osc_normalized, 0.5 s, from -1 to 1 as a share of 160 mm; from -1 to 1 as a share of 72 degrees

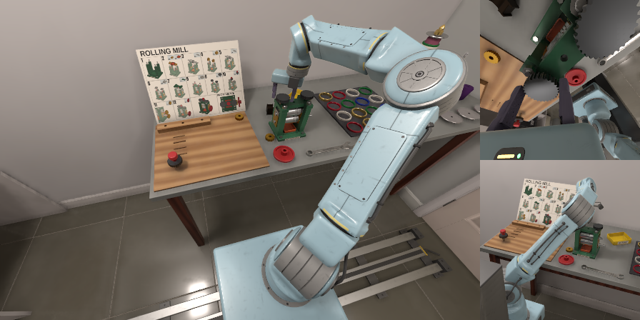R 550 -166 176, 0 0 -100, -59 -81 0, 57. Base. Camera 14 165 557, 61 -16 -78, -25 -97 0

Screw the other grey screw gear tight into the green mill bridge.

[0.010, 0.009, 0.001, -0.003, -0.003, 0.006, -0.08, 0.000, 0.000, 0.000]
